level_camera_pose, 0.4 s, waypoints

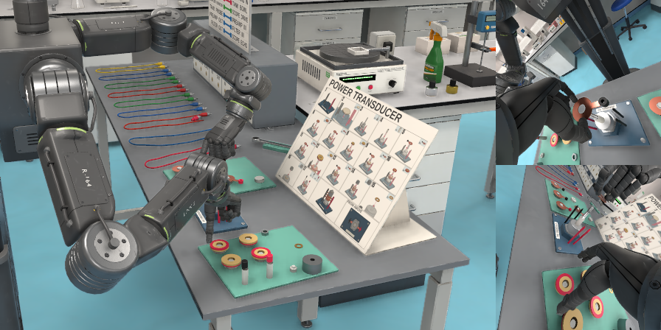R -52 691 1197, 0 100 0, 33 0 94, 81, tips 13 -11 103, 20 89 104, 5 90 105, -8 34 56, -18 32 50. L -59 607 1355, 0 100 0, 73 0 68, 21, tips 13 -16 91, 14 -61 92, 6 -38 54, -8 -35 49, -18 -34 44. Base. Camera 753, 1 41 91, 100 -2 0
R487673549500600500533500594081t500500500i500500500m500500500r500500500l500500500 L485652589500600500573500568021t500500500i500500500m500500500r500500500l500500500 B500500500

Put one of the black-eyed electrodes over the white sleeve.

R488673549500600500533500594081l501500501 L486652588500600500573500569006t500497499i501505499m500501501
